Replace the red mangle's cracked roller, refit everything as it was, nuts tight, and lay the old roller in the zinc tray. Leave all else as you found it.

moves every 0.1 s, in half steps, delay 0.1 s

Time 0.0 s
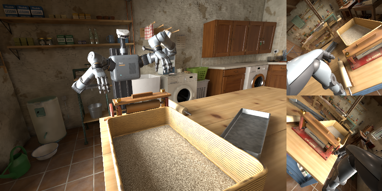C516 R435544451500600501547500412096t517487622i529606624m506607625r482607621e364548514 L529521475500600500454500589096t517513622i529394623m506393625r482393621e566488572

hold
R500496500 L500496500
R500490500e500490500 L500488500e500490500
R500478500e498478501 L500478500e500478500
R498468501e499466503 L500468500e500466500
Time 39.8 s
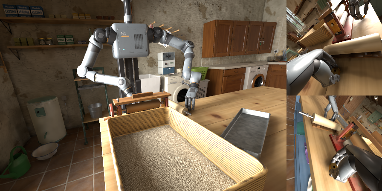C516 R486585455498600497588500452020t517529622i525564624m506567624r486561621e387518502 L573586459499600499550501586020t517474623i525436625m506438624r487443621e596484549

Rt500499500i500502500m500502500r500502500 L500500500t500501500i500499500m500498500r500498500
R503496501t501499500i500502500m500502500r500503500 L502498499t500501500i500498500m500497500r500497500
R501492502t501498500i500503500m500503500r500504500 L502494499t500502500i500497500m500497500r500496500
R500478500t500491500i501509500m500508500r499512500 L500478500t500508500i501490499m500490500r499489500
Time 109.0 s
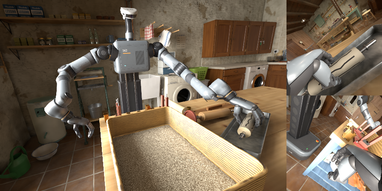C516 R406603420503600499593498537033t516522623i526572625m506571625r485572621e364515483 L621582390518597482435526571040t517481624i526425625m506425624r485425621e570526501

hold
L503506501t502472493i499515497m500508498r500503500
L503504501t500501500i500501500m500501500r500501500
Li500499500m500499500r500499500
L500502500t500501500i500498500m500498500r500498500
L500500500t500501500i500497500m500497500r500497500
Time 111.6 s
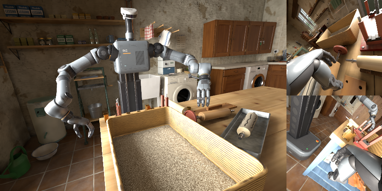C516 R406603420503600499593498537033t516522623i526572625m506571625r485572621e363515483 L578567432498600490544510590062t517493624i527414625m506414625r484414621e598510545

L425504571508562497500
L425506571508562497500
L425506568507560496500
L430510565507554496500e501494494
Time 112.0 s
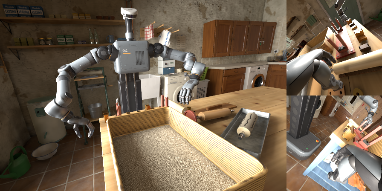C516 R406603420502600499593498537033t516522623i526572625m506571625r485572621e363515483 L561568447498600497578503562062t517493624i527414625m506414625r484414621e599506548

L439512557505548497500
L459510539503534498500
L479506519502518499500
L493502507
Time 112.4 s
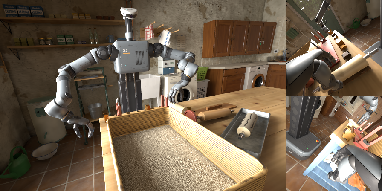C516 R406603420503600499593498537033t516522623i526572625m506571625r485572621e363515483 L551570458501600499593499536062t517493624i527414625m506414625r484414621e599506547

hold
hold
hold
hold
L502516499502500499500
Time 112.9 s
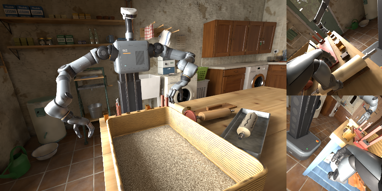C516 R406603420503600499593498537033t516522623i526572625m506571625r485572621e363515483 L550570458501600500594499535062t517493624i527414625m506414625r484414621e599506547

L502534499
L501548497
L502552499
L500534500
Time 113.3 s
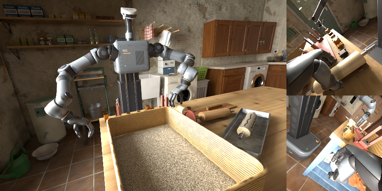C516 R406603420502600499593498537033t516522623i526572625m506571625r485572621e363515483 L550578458501600501594499534062t517493624i527414625m506414625r484414621e598509546

hold
L498500501
hold
Lt500499500i500502500m500503500r500503500
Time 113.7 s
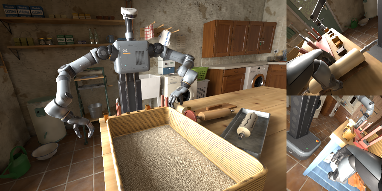C516 R406603420502600499593498537033t516522623i526572625m506571625r485572621e363515483 L550581458501600501594499534062t517493624i527414625m506414625r484414621e597511546

Lt500493500i499508500m500508500r501508500
Lt500490500i499511500m500512500r501512500
Lt500490500i499511500m500512500r501512500
Lt500490500i499512500r501511500
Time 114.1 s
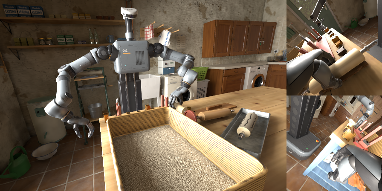C516 R406603420502600499593498537033t516522623i526572625m506571625r485572621e363515483 L550581458501600501594499534047t517486624i526422625m506422625r485422621e597511546

Lt500501500i500501500m500501500r500501500
Lt501482496i499509498m500505498r500503499
Lt503462488i499519494m500510496r500507498
Lt505451480i498528491m500515495
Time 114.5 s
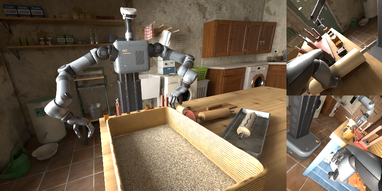C516 R406603420503600499593498537033t516522623i526572625m506571625r485572621e363515483 L550581458501600501594499534042t517483624i526425625m506425625r485424622e597511546

Lm500515495
Lt506451479i497530490m500518494r501509498
L503488501
L503474501
L500462500500500500500
